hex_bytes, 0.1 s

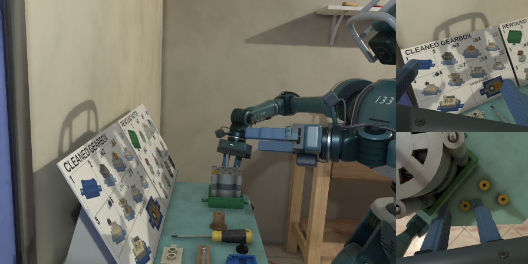R 121 393 1205, -19 94 -27, -79 2 62, 31. L 128 156 716, -93 7 37, 37 38 85, 110. Base. Camera 453, 1 20 98, 100 -4 0

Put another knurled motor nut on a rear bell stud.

7F37FF82A81080C7ACB88800800800800800800000800800800
